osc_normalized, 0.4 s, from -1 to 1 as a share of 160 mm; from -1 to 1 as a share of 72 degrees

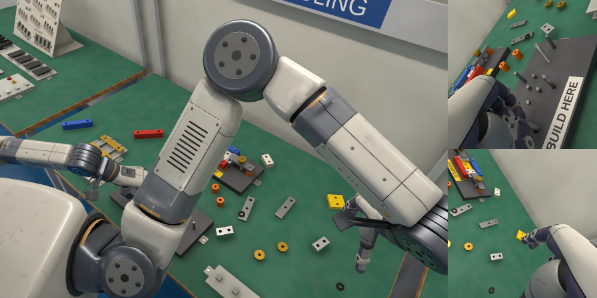R 193 -595 325, 0 0 -100, 100 0 0, 96, tips 15 -12 123, 23 106 124, 6 106 125, -10 40 66, -21 39 60. L 391 -84 56, 4 -10 -99, -32 94 -10, 0, tips 18 -36 106, 19 -55 108, 7 -44 63, -10 -43 56, -22 -42 51. Base. Camera -131 -368 832, 71 6 -70, 13 -99 4

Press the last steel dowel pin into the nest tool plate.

[0.000, 0.000, 0.000, 0.000, 0.000, 0.000, -1.00, 0.000, 0.000, 0.000, 0.000, 0.000, 0.000, 0.000, 0.000, 0.000, 0.000, 0.000, 0.000, 0.000, 0.000, 0.000, 0.009, -0.003, -0.016, 0.003, -0.012, -0.001, 1.00, 0.000, 0.000, 0.000, 0.000, 0.000, 0.000, 0.000, 0.000, 0.000, 0.000, 0.000, 0.000, 0.000, 0.000, 0.000, 0.000, 0.000, 0.000]
